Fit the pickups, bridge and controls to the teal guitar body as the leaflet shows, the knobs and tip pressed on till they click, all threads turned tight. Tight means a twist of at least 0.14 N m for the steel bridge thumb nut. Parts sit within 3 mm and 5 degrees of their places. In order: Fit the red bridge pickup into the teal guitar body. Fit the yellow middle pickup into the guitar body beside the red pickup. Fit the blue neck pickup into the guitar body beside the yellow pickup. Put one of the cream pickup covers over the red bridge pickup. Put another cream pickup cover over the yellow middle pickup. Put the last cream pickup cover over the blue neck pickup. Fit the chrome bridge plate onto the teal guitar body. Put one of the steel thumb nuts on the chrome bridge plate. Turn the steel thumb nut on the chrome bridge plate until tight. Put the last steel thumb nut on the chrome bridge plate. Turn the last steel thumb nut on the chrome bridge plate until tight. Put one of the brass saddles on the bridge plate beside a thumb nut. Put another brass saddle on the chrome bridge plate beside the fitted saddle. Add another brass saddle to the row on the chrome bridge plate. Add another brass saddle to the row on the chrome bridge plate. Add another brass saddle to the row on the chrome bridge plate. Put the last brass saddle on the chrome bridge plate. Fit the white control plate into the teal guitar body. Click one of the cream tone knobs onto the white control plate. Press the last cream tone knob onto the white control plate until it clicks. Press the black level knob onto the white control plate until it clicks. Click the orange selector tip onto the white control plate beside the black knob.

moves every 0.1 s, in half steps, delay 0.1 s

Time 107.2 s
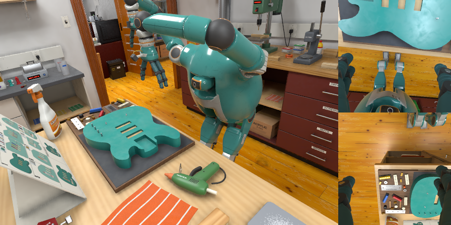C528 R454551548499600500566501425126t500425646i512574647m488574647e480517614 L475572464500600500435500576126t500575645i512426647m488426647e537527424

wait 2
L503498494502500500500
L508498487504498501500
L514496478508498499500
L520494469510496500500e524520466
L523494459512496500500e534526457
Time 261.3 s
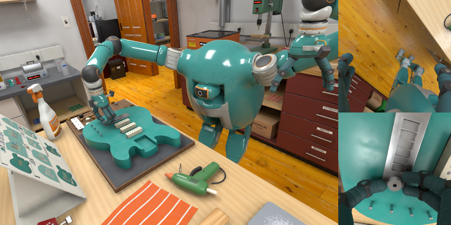C528 R416614457502600499587498451021t500480629i512518630m488519631e424544530 L591564395500600500401500514126t500575645i512426647m488426647e655536419

R500500498502398500500
R500500498500398498500
R500500500500398498500e500500500
R500500500500398498500
R502500498500398498500
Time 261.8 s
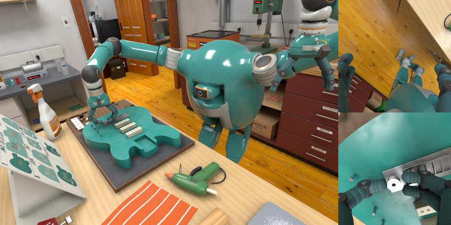C528 R416614457500600501590499544021t500480630i512518630m488519631e424545529 L591564395500600500401500514126t500575645i512426647m488426647e655536419

R502502498500398500500
R500500500500398500500t500501500
R500500500500398498500e500500500
R500500500500398498500
R500500500500398500500
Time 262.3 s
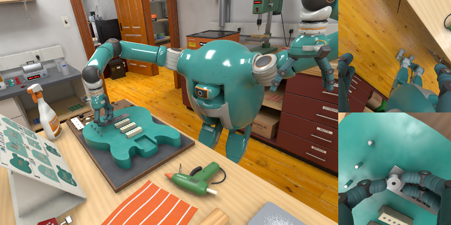C528 R416614457500600501514499599021t500480630i512518630m488519631e423546529 L591564395500600500401500514126t500575645i512426647m488426647e655536419

R500500500498398500500
R500500500498398498500
R500500500500398498500e500502502
R498500498500400498500
R500500498500412498500
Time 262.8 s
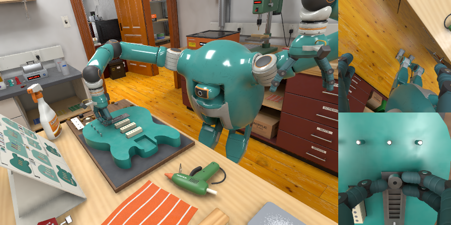C528 R416614457500600499426500567020t500481630i512518630m488519631e423548530 L591564395500600500401500514126t500575645i512426647m488426647e655536419

R500500500500428498500
R500506500500454500500
R500510500
R500510500
hold
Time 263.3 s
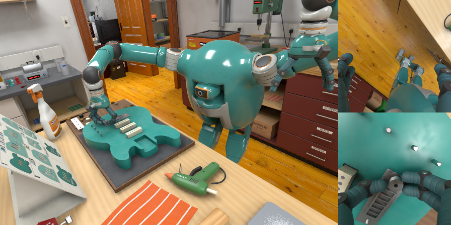C528 R416615456500600499404500528020t500481630i512518630m488519631e422549530 L591564395500600500401500514126t500575645i512426647m488426647e655536419

R500502500500500498500
hold
R500502502500500500500
Rt500499500
Rt500501500i500498500m500498500
R502502500t500504500i500495500m500495500
hold
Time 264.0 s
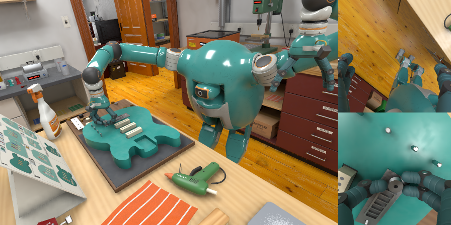C528 R416616456500600499404501528020t500481629i512518630m488518631e422549530 L591564395500600500401500514126t500575645i512426647m488426647e655536419

R502502500t500504500i500495500m500495500
Rt500499500i500499500m500499500
R502502500t500506496i500494497m500494497
Rt500512492i500489494m500489494
Rt500516490i500487492m500487492
Rt500514491
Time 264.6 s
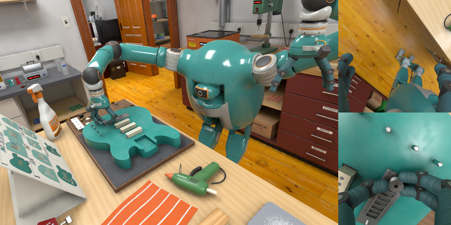C528 R416616456500600499404501528011t500485628i512514630m488513630e422550530 L591564395500600500401500514126t500575645i512426647m488426647e655536419

Rt500515491i500486493m500488494
R500498500498508500500
R500498500498522500500
R500500500500530500500e502492498
R500500498500532500500
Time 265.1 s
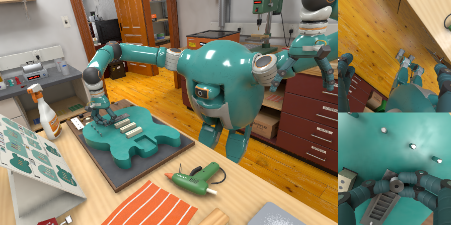C528 R416616456501600498408501539009t500487628i512513630m488511629e422550530 L591564395500600500401500514126t500575645i512426647m488426647e655536419

R500498498500532500500
R500498500500532500500
R502500500500532500500
R502500500500532500500
R502500500500532500500
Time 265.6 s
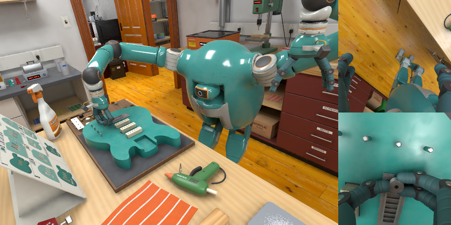C528 R416616456501600498424501565008t500487628i512511629m488512629e422549530 L591564395500600500401500514126t500575645i512426647m488426647e655536419

R502500500500532500500
R502500500500526500500
R502500500500518500500
R502500502500512500500
R502500502500512500500
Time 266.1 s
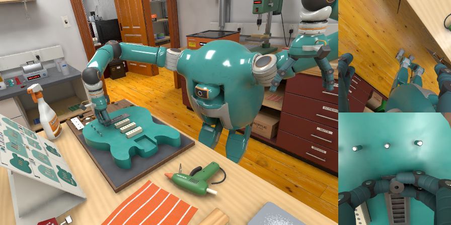C528 R416616456501600498440502580008t500487628i512510629m488513630e422549530 L591564395500600500401500514126t500575645i512426647m488426647e655536419

R504500503500512500500
R500500500500496500500
hold
hold
hold
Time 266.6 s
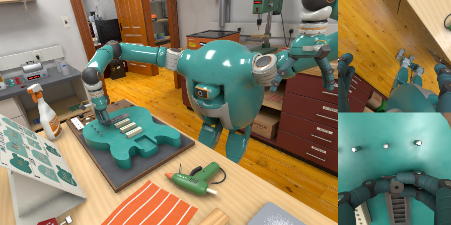C528 R416616456501600499441502581008t500487628i512510629m488513630e422549529 L591564395500600500401500514126t500575645i512426647m488426647e655536419

hold
Rt500509495i500494497m500491496
Rt500502499i500499499m500498499
Rt500499500i500501500m500501500
Rt500498500i500502500m500502500
Rt500497500i500503500m500503500
Rt500497500i500503500m500503500
hold
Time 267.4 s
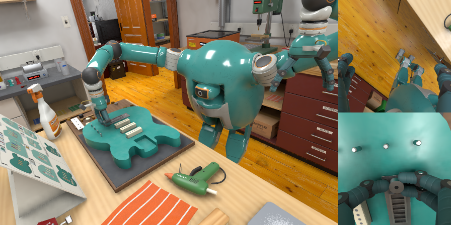C528 R416616456501600498441502581014t500484629i512513630m488516630e422549530 L591564395500600500401500514126t500575645i512426647m488426647e655536419

Ri500502499m500502500
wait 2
R500494500
R500482500
R500470512500498500500m500499500
R497464540500494500500i500501501
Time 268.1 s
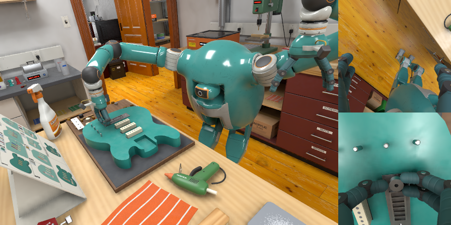C528 R416614456501600498441502581018t500482629i512516629m488518630e423548530 L591564395500600500401500514126t500575645i512426647m488426647e655536419

R494466570500482500500t500496500i500505501m500502500
R491478598500462500500t500496501m500503501
R490490616502444498500i500504501
R491496622502434498500
R491498620502430500500
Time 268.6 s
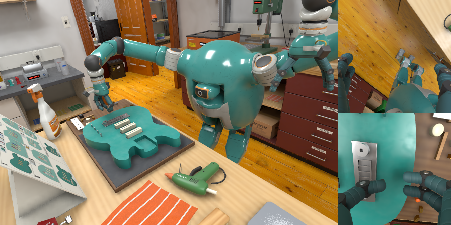C528 R414608477500600499422501562025t500479629i512520630m488520630e426547550 L591564395500600500401500514126t500575645i512426647m488426647e655536419

R491500620502430500500
R491500622502430498500
R489502622502430498500e559514591
R490508614502434498500e561518582
R493524602500440498500e559518569
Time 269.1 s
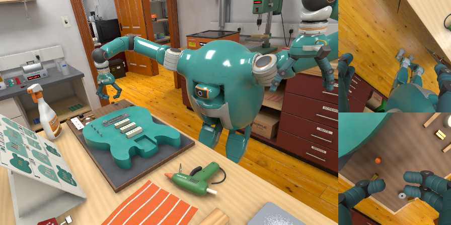C528 R411608510500600499400500501025t500478630i512520630m488520630e440549579 L591564395500600500401500514126t500575645i512426647m488426647e655536419

R494538582502452500500
R495546554502468500500
R497546530502482500500
R498536512
R501522504
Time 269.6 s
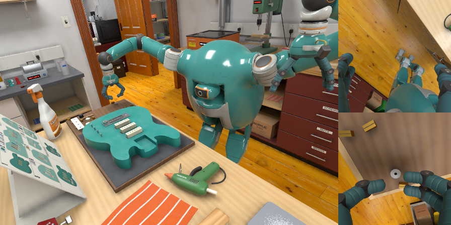C528 R410618529499600500407499463025t500478630i512520630m488520630e451552591 L591564395500600500401500514126t500575645i512426647m488426647e655536419

R502510502
R500502500
hold
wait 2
R498508500
R496516499
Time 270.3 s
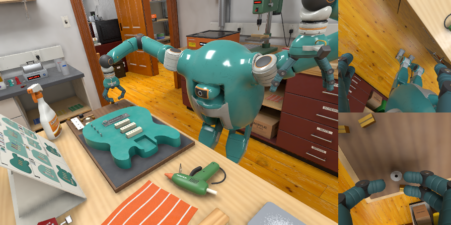C528 R410621530499600500407499463025t500478630i512520630m488520630e451552591 L591564395500600500401500514126t500575645i512426647m488426647e655536419

R496526499
R498530500
R500526500
R500516500e498504500
R500508500e498506500
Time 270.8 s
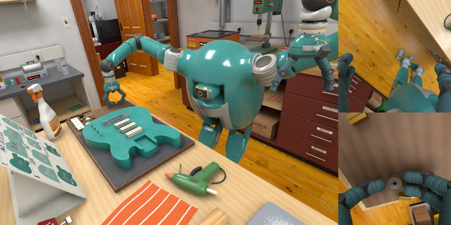C528 R409627529499600500407499463025t500478630i512520630m488520630e449551589 L591564395500600500401500514126t500575645i512426647m488426647e655536419

Re500502500
R500500500
Rt500506500i500496500m500496500
Rt500507500m500495500
Ri500495500m500495500
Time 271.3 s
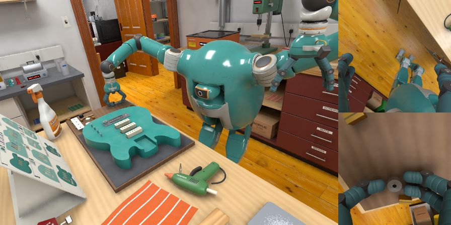C528 R409628529499600500407499463024t500479630i512520630m488520630e449552589 L591564395500600500401500514126t500575645i512426647m488426647e655536419

Ri500495500m500495500
Rt500502500i500495500m500495500
Rt500498500i500495500m500495500
Rt500499499i500500499m500500499
Rt500502498i500499499m500499499
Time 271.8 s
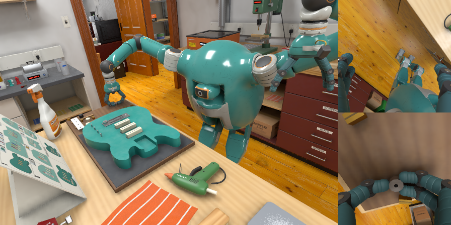C528 R409628529499600500407499463012t500484630i512514631m488513631e449552589 L591564395500600500401500514126t500575645i512426647m488426647e655536419

Rt500505497i500499499
Ri500498499m500498499
Rt500505498i500496498m500496498
hold
hold
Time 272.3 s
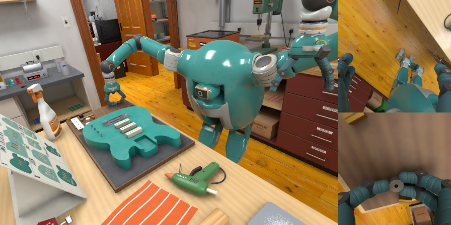C528 R409628529499600500407499463011t500485628i512514630m488513630e449552589 L591564395500600500401500514126t500575645i512426647m488426647e655536419

R500494500
R500488500
R500474500
R501458496500498498500
R507436483500490498500
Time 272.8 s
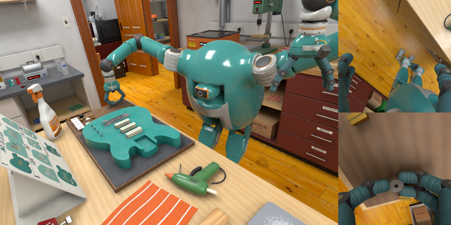C528 R409625529499600500407499463011t500486628i512513630m488513630e450552590 L591564395500600500401500514126t500575645i512426647m488426647e655536419

R514422466498482500500e491504494
R529432436498466500500e473506479
R542452410500450500500
R551474395500444500500
R551488391498444500500
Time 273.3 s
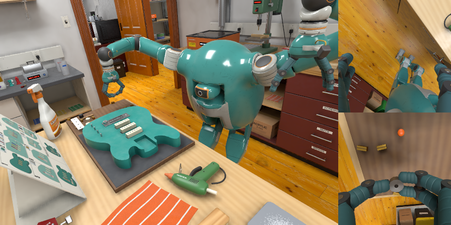C528 R415608516499600499420499440011t500486628i512513630m488513630e444551585 L591564396500600500401500514126t500575645i512426647m488426647e655536419

R553496391498444498500
R553498391498446498500
R550502399498450498500
R544502410498456500500
R535506427498470500500
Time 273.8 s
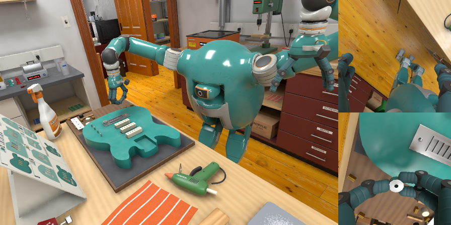C528 R430606487500600499461499408011t500486628i512513630m488513630e430547562 L591564395500600500401500514126t500575645i512426647m488426647e655536419

R526510444498482500500e484490442
R516514464
R510514479498498500500
hold
hold
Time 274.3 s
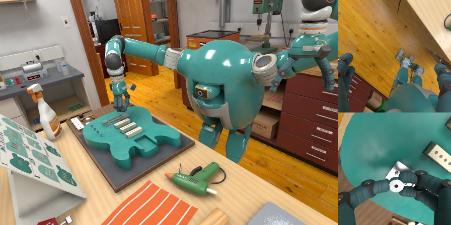C528 R437609474501600498476498403011t500486628i512513630m488513630e426545548 L591564395500600500401500514126t500575645i512426647m488426647e655536419

R500500500
Rt500503499i500495498m500496498
R500502500
R500504502
R500506502
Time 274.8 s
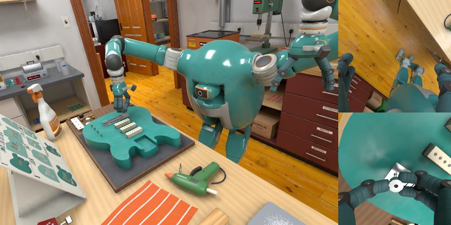C528 R437610474501600497476498403011t500485629i512513630m488513630e426545548 L591564395500600500401500514126t500575645i512426647m488426647e655536419

R500508500
R500510500
R500510500502500502500
R498508500
R498508500
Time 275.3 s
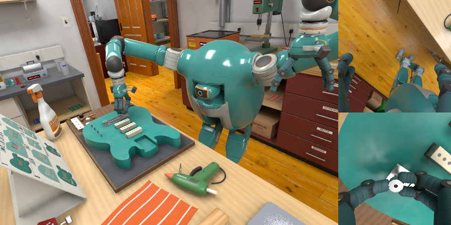C528 R437612474500600498476498403011t500485629i512513630m488512630e425546548 L591564395500600500401500514126t500575645i512426647m488426647e655536419

R500508500
R502508500
R500508500
R500510500
R500508500
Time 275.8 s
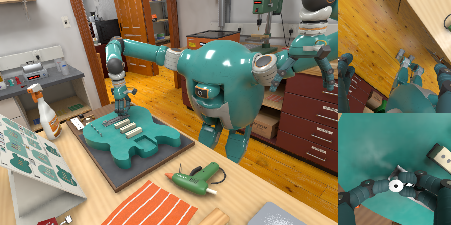C528 R437614474500600498476498403011t500485629i512513630m488512630e425546547 L591564395500600500401500514126t500575645i512426647m488426647e655536419

R500504500
hold
hold
R502502500500548500500
R502502500500594500500
R502500498498610498500e502494498
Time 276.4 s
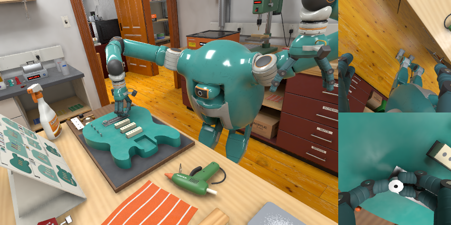C528 R436615474500600498462498407010t500485629i512512630m488513630e425547547 L591564395500600500401500514126t500575645i512426647m488426647e655536419

R502500498498612498500
R502500498500614500500
R503500496500612500500
R501500496500612500500
R501500496498614500500e503492496
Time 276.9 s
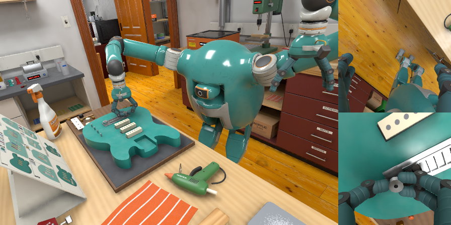C528 R437615473500600498401500488010t500485629i512512630m488513630e425546546 L591564395500600500401500514126t500575645i512426647m488426647e655536419

R501500496498612500500
R499500496500612500500
R499500496500614500500
R498500498500612500500
R496500497498612500500
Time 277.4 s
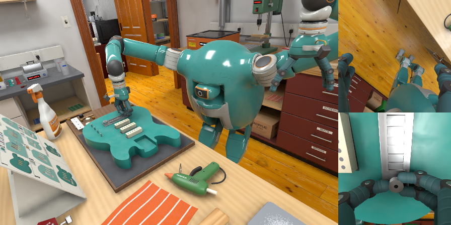C528 R437615473500600498442502581010t500485629i512512630m488513630e425546546 L591564396500600500401500514126t500575645i512426647m488426647e655536419

R496500497500612500500e501494496
R496500497500612500500
R496500499500614500500
R496500499498612500500
R496500499498612500500e504492503
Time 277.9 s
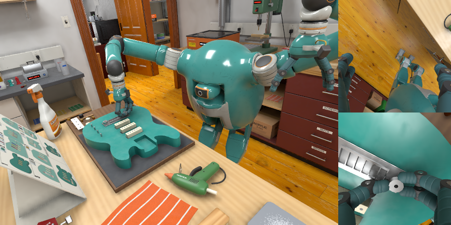C528 R436615473500600498543501590010t500485629i512513630m488513630e425545546 L591564396500600500401500514126t500575645i512426647m488426647e655536419

R496500501500614500500
R498500502500614500500
R498500502500612500500
R498500502498612498500
R498500502498612498500
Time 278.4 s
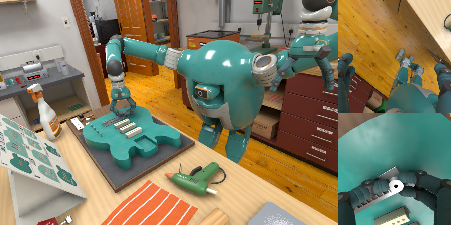C528 R436615473500600498600500505010t500485629i512513630m488513630e426544546 L591564395500600500401500514126t500575645i512426647m488426647e655536419

R500500502500614500500e502494500
R500500502500614500500
R500500502500604500500
R500500502500564500500
R500500502500524500500
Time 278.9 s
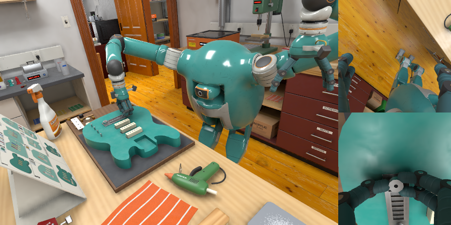C528 R436615474500600498555498416010t500485629i512513630m488513630e426544547 L591564395500600500401500514126t500575645i512426647m488426647e655536419

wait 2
Rt500503499i500497499m500497499
Rt500501500i500499500m500499500
Rt500499500i500501500m500501500
Rt500498500i500502500m500502500
Rt500496500i500503500m500503500
hold
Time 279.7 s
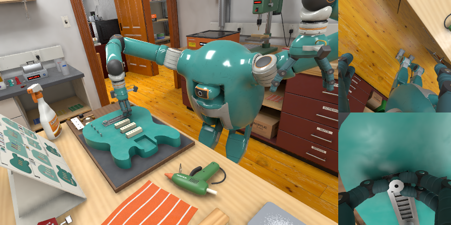C528 R436615474500600498546499411014t500484629i512514630m488515630e426544547 L591564395500600500401500514126t500575645i512426647m488426647e655536419

Rt500498500
hold
R500500500500496500500m500501500
R500496500500484500500
R498492500500466500500m500501500
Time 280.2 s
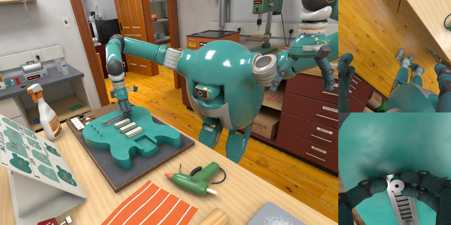C528 R436615474500600498548499412018t500481629i512516630m488516630e426544547 L591564395500600500401500514126t500575645i512426647m488426647e655536419

R498494498500432500500
R498498498500402500500e500498498
R498500498502388500500
R498498498502384500500i500500499
R500500498500384500500
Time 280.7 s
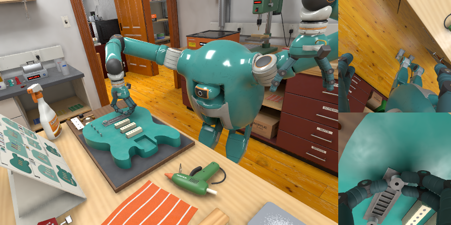C528 R436614473500600498596500473019t500481629i512517630m488517630e426544547 L591564395500600500401500514126t500575645i512426647m488426647e655536419

R500500498500384500500e500498498
R500500498500386502500
R503500496500386502500
R502502498502386500500
R502500498502384500500e500496498
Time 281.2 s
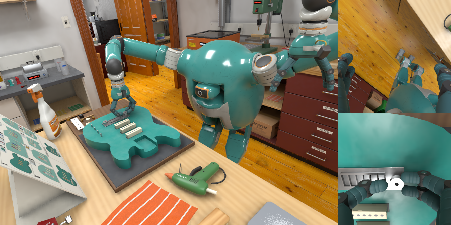C528 R436614473500600498568502573019t500481629i512517630m488517630e425545547 L591564395500600500401500514126t500575645i512426647m488426647e655536419

R502500498500384500500
R504500499500386500500i500501501
R502500500500386500500
R502500500500384502500
R502500500500384502500e500500498
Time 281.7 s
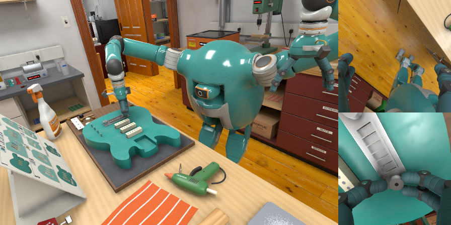C528 R436614473500600498466502594019t500481629i512517630m488517630e425545546 L591564395500600500401500514126t500575645i512426647m488426647e655536419

R502500500502386500500
R502500500500386500500
R502500502500384500500
R501500504500384500500e501500504
R499500504500386500500
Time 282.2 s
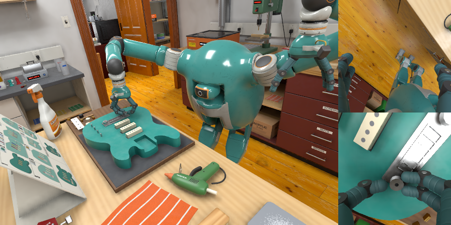C528 R437614473500600498401501513019t500481629i512517630m488517630e425546546 L591564395500600500401500514126t500575645i512426647m488426647e655536419

R500500502500386502500
R500500502500386502500e501498504
R497500504502384500500
R498500502502384500500
R498502502500386500500
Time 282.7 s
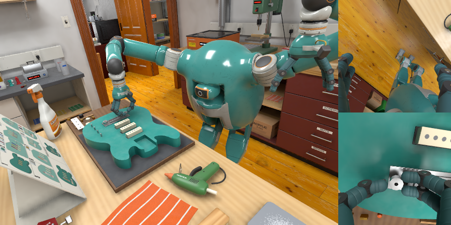C528 R437614474500600498443499418019t500481629i512517630m488517630e425546547 L591564395500600500401500514126t500575645i512426647m488426647e655536419

R498504502500394500500t500504500i500496500m500496500
R498504502500434500500t500505500i500495500
R500502500500476500500t500505500i500495500m500498500
R500500500t500499500i500499500
Rt500501499i500499499m500499500
